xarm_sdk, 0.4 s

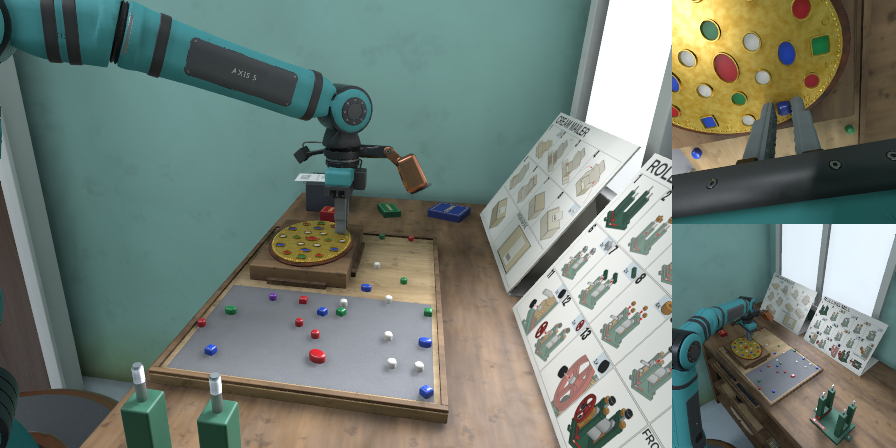R 430 548 70, 0 0 -100, -36 93 0, 17. Camera 858 -190 389, -48 80 -35, 86 52 1
arm.set_servo_cartesian([429.8, 548.4, 69.6, 179.8, 0.2, -158.8])
arm.set_gripper_position(132)

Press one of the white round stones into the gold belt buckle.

arm.set_servo_cartesian([441.2, 544.2, 91.5, 179.8, 0.2, -158.8])
arm.set_gripper_position(171)
